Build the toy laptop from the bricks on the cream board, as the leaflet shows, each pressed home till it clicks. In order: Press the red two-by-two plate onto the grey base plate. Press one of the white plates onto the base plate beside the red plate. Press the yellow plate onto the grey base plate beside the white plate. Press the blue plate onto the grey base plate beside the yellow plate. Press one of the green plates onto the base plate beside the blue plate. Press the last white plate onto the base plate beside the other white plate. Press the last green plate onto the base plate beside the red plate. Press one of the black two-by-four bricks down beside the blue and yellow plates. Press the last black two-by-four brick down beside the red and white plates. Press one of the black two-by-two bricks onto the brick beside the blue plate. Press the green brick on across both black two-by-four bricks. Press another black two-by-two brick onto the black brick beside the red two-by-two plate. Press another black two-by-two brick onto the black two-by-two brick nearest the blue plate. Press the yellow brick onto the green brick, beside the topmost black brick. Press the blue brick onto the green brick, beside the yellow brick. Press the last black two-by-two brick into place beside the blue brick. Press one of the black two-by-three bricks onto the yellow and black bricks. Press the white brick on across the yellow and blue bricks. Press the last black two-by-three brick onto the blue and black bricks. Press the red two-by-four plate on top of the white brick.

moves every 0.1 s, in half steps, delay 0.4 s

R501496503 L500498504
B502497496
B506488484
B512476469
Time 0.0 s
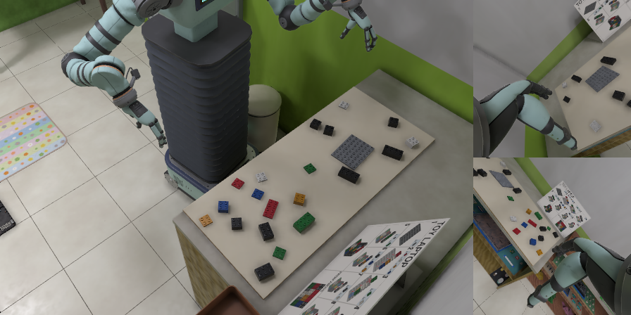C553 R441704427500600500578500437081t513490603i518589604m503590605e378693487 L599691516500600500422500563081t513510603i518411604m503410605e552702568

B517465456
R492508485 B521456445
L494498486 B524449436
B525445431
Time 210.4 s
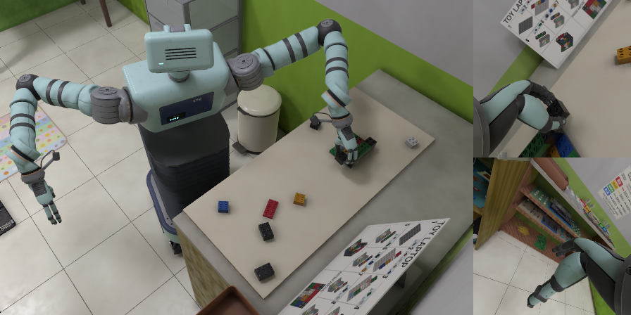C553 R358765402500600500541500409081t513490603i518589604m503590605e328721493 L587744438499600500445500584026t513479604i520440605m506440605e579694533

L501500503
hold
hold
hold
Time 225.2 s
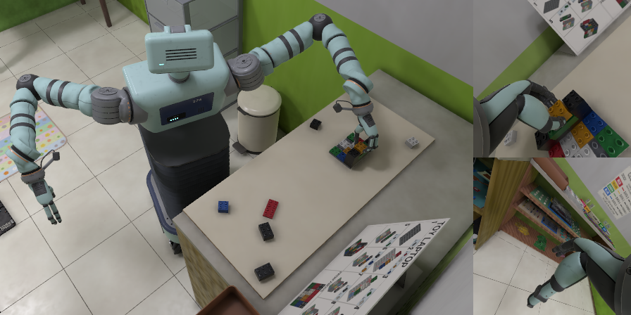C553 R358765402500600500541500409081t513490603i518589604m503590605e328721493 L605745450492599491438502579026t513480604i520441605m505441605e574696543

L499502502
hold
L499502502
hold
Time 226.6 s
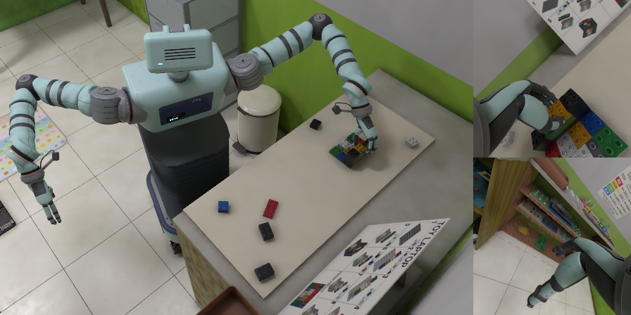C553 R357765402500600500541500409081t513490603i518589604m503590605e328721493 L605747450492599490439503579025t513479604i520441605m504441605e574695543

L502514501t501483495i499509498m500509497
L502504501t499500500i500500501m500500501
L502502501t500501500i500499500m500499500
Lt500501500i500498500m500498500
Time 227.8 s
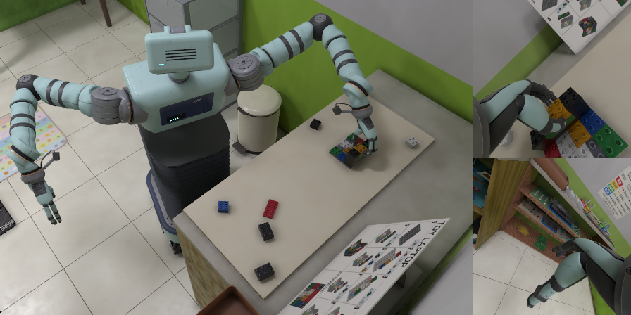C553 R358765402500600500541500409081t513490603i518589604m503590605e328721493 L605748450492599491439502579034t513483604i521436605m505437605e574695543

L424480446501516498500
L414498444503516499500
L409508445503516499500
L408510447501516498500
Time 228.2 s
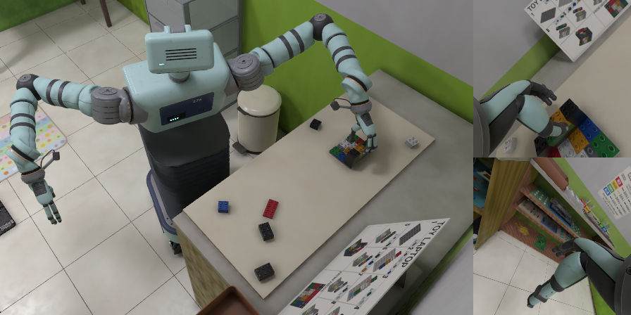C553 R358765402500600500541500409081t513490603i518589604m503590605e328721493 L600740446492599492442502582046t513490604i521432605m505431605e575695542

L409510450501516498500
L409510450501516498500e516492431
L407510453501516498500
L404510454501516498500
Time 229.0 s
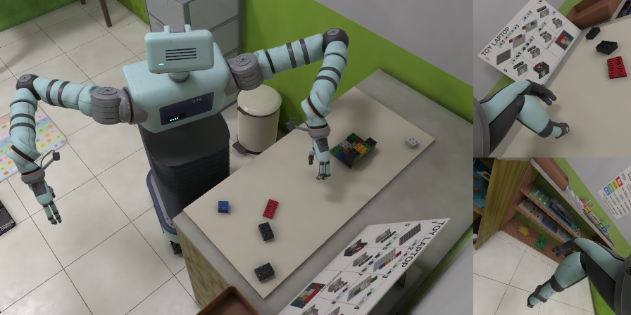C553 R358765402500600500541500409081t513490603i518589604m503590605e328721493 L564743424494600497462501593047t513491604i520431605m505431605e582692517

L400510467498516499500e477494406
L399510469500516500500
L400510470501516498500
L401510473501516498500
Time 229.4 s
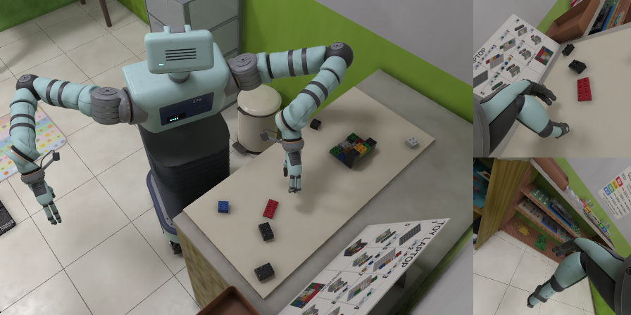C553 R358765402500600500541500409081t513490603i518589604m503590605e328721493 L540746413496600499475500597047t513491604i520431605m505431605e582691498

L402510475501516498500
L405510479498516499500
L414508484498516499500
L428508487499516497500
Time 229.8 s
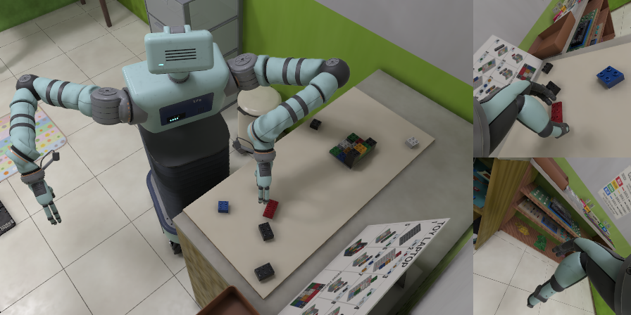C553 R358765402500600500541500409081t513490603i518589604m503590605e328721493 L518749406498600500487500599047t513491604i520431605m505431605e576690476

L447510493500512500500
L468510497500506500500
L487506500
L497500501
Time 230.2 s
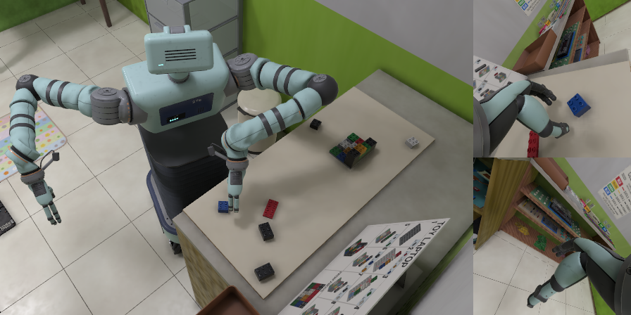C553 R358765402500600500541500409081t513490603i518589604m503590605e328721493 L497751401500600500499500600047t513491604i520431605m505431605e564690459

hold
hold
hold
hold
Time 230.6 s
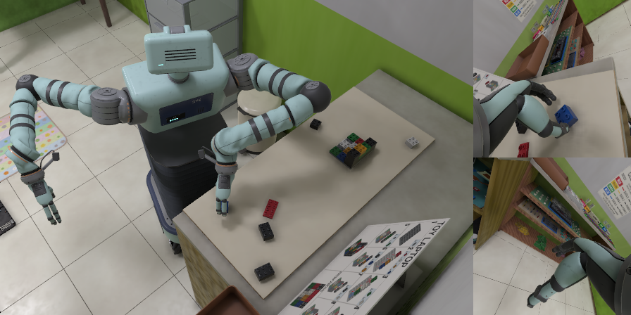C553 R358765402500600500541500409081t513490603i518589604m503590605e328721493 L491754400501600501503499600047t513491604i520431605m505431605e558691453

L503496504
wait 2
L501498503
hold
Lt500496500i500503500m500502500
L502502505t500495500i500502500m500501500
L502508505t501488499i500505500m500505499
L500512504t500499500i500501500m500501500
L500514504t500492500i500505500m500505500
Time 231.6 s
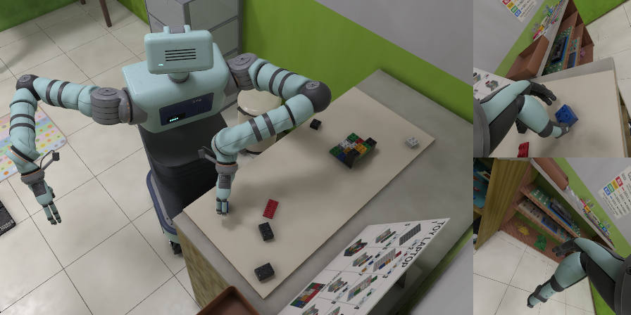C553 R358765402500600500541500409081t513490603i518589604m503590605e328721493 L491754400500600501503499600047t513491604i520431605m505431605e559692453

L501516503t500504501i500499500m500500501
L501514503t500502501i500501501m500501501
L501512503
L501508503i500501500m500501500
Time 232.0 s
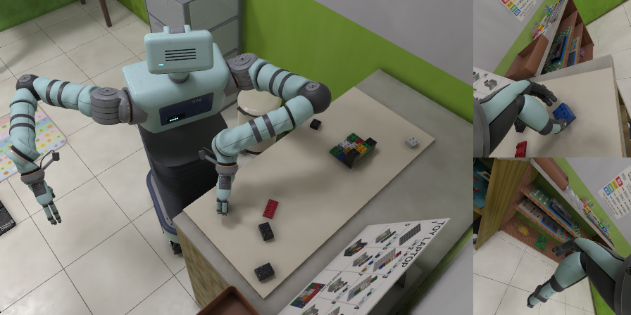C553 R358765402500600500541500409081t513490603i518589604m503590605e328721493 L491756400500600501503499600036t513483604i520435605m505434604e559693453

hold
L501498503
Lt500497500i500503500m500503500
Lt500494500i500505500m500505500
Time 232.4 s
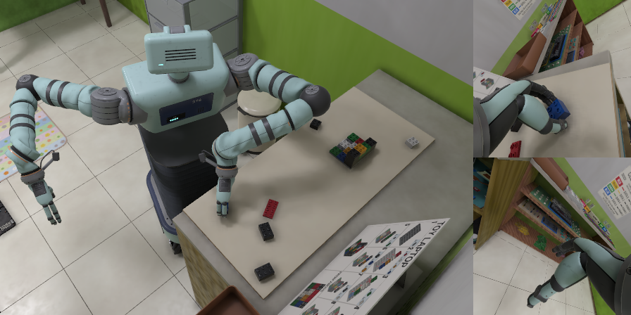C553 R358765402500600500541500409081t513490603i518589604m503590605e328721493 L491759400500600501503499600037t513485605i520436606m505435606e559695452

Lm500505500
Lt500495500i500505500m500505500
Lt500496499i500502500m500502499
Lt501486497i500506499m500506498
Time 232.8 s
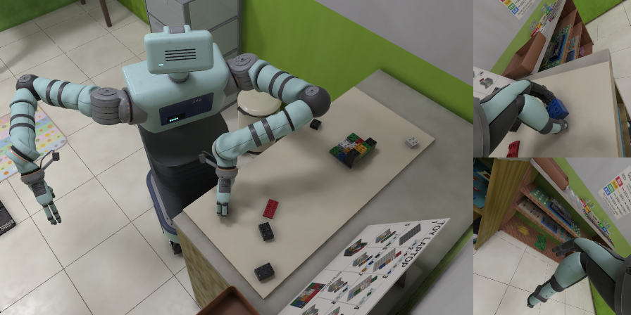C553 R358765402500600500541500409081t513490603i518589604m503590605e328721493 L491760400500600501503499600036t513485605i520437605m505437605e559695452

Lt502477493i499510497m500510496
Lt502475492i499511497m500511496
Lt502475491i498513496m499513495
hold
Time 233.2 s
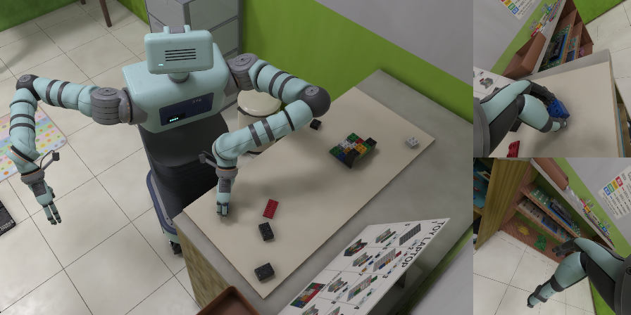C553 R358765402500600500541500409081t513490603i518589604m503590605e328721493 L491760400500600501503499600029t513482605i520441606m505441606e559695452

Lt502476492
hold
hold
L505482503
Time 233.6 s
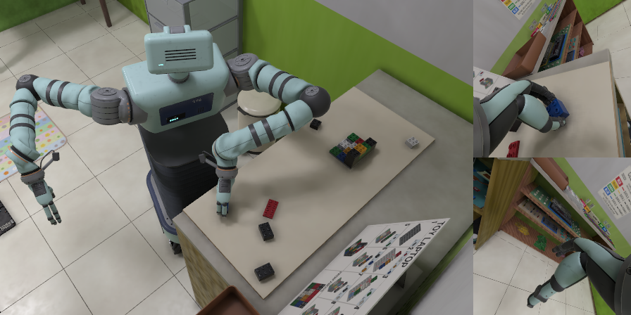C553 R358765402500600500541500409081t513490603i518589604m503590605e328721493 L491760400500600501503499600026t513479604i520441605m505441605e559695452

L512466502500496500500
L537460506500490500500
L564462511500488500500
L585468515499486502500
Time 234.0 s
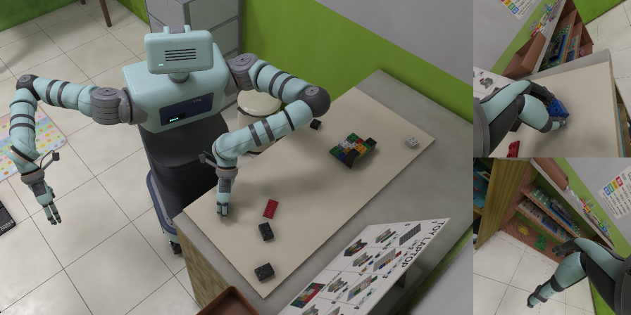C553 R358765402500600500541500409081t513490603i518589604m503590605e328721493 L491760400500600501503499600026t513480604i519441605m505441605e559695452

L595476516500486500500
L600480521500486500500
L599482523500486500500
L599484527501486498500
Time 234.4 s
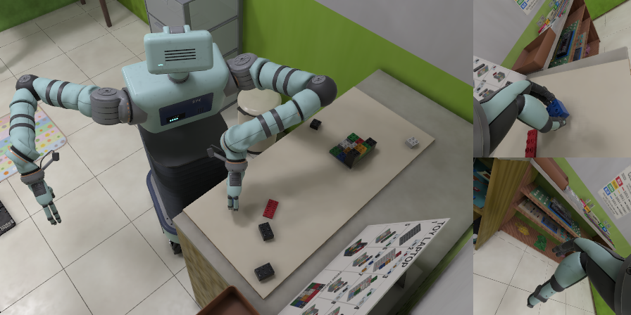C553 R358765402500600500541500409081t513490603i518589604m503590605e328721493 L501752402500600500496500600026t513480604i519441605m505441605e564691458

L598484529501484498500
L596484533500484500500
L597484535500486500500
L596482537501486498500
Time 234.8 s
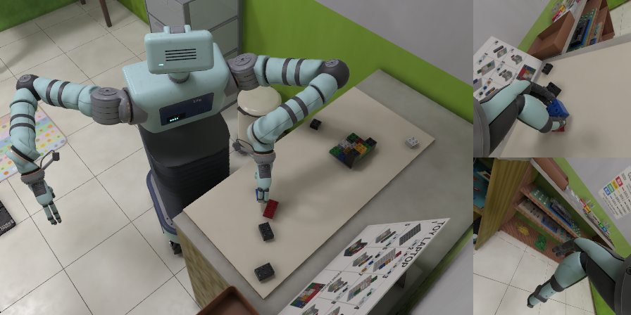C553 R358765402500600500541500409081t513490603i518589604m503590605e328721493 L523748406499600500485500599026t513480604i519441605m505441605e575690475

L595482539501486498500
L593484542500486500500
L591484546500484500500
L590482548501486498500
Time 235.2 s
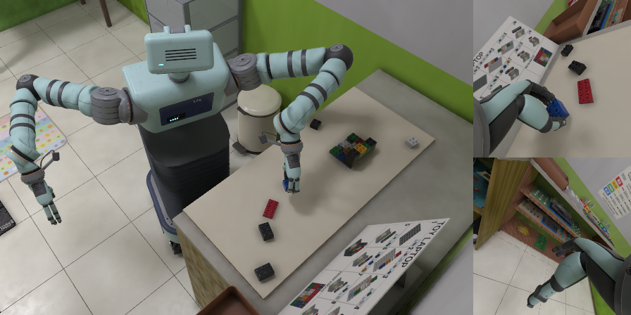C553 R358765402500600500541500409081t513490603i518589604m503590605e328721493 L545745413499600500474500597026t513480604i519441605m505441605e581691494

L588484548501486498500
L586484552500484500500
L586482556500484500500
L585482558501486498500
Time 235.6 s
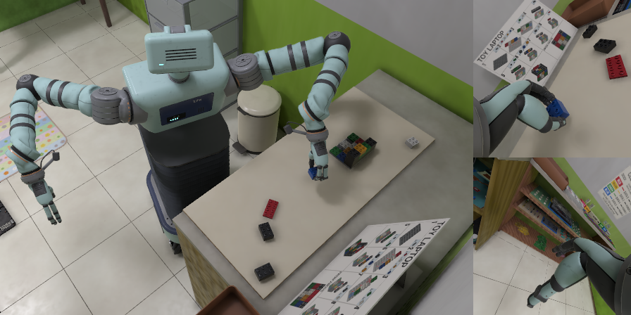C553 R358765402500600500541500409081t513490603i518589604m503590605e328721493 L565742422499600500464500593026t513480604i519441605m505441605e583692512

L582484559501486498500
L581484561500486500500
L577488563500486500500e485512542
L573498563500486500500
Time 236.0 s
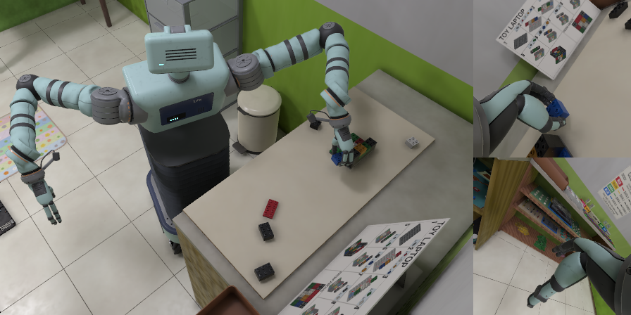C553 R358765402500600500541500409081t513490603i518589604m503590605e328721493 L584739434499600500453499589026t513480604i519441605m505441605e580693528

L565510557501486498500
L547526543501484498500
L528538528500486500500
L510536515500490500500
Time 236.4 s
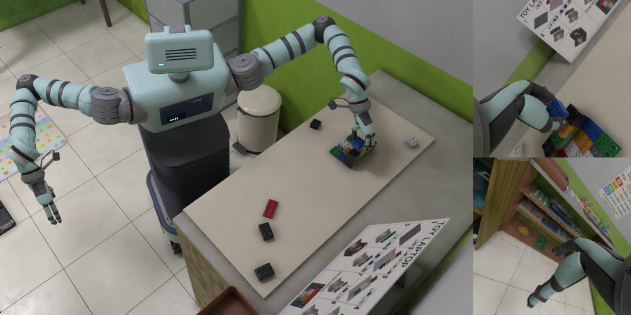C553 R358765402500600500541500409081t513490603i518589604m503590605e328721493 L602737447499600500445500583026t513480604i519441605m505441605e576695539

L502526505501494498500
hold
L497500501
hold
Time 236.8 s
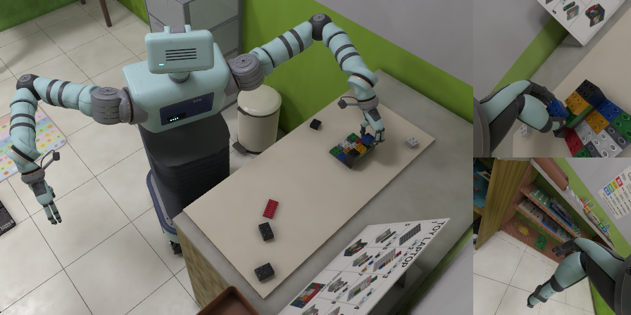C553 R358765402500600500541500409081t513490603i518589604m503590605e328721493 L611743455499600500436499577026t513480604i519441605m505441605e574696544

hold
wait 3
L498496499
hold
hold
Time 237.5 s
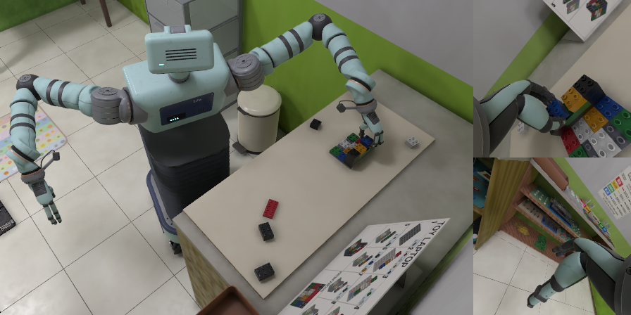C553 R358765402500600500541500409081t513490603i518589604m503590605e328721493 L611746456499600500435499576026t513480604i519441605m505441605e574696544

hold
L498500499499500502500
L496502498496498503500
L496504498
L496502500t501476491m500512496
L497502501
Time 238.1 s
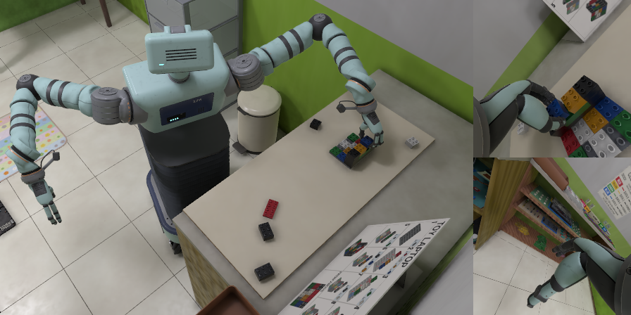C553 R358765402500600500541500409081t513490603i518589604m503590605e328721493 L611746455499600500435499576026t513480604i519441605m505441605e574696544

L500500500
L500500500
L500500500
L499500502
